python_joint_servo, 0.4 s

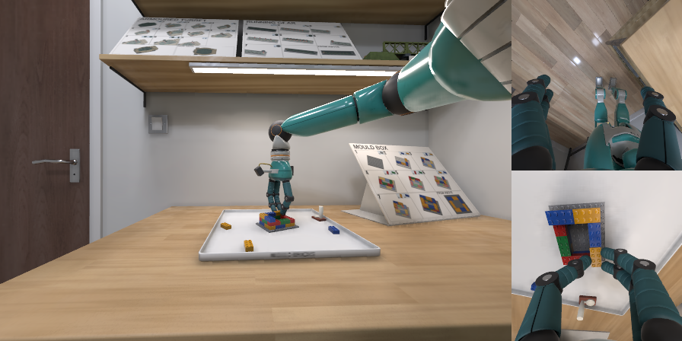R joints 86 103 -67 96 102 -79 36, 469 -491 45, 1 -1 -100, 94 -35 1, 13, tips 0 -16 145, 12 14 146, -12 14 147. L joints 138 69 -85 103 -63 95 -26, 470 156 219, 0 0 -100, 0 -100 0, 126, tips 0 75 145, 12 -74 147, -12 -74 147. Torso joints 385. Base. Head -46 0. Camera 158 -65 162, 70 -72 0, -72 -70 0
right.servo_j([1.503, 1.795, -1.172, 1.675, 1.777, -1.384, 0.628])
right.gripper.move(0.013)
right.move_thumb(0.000, -0.016, 0.145)
right.move_index(0.012, 0.014, 0.146)
right.move_middle(-0.012, 0.014, 0.147)
left.servo_j([2.402, 1.212, -1.475, 1.805, -1.105, 1.657, -0.451])
left.gripper.move(0.126)
left.move_thumb(0.000, 0.075, 0.145)
left.move_index(0.012, -0.074, 0.147)
left.move_middle(-0.012, -0.074, 0.147)
torso.move(0.385)
base.move(0.000, 0.000, 0.000)
head.move(-0.800, -0.001)

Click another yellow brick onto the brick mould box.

right.servo_j([1.498, 1.792, -1.173, 1.670, 1.775, -1.378, 0.624])
right.gripper.move(0.000)
right.move_thumb(0.000, -0.013, 0.144)
right.move_index(0.012, 0.010, 0.145)
right.move_middle(-0.012, 0.010, 0.146)
head.move(-0.798, -0.001)
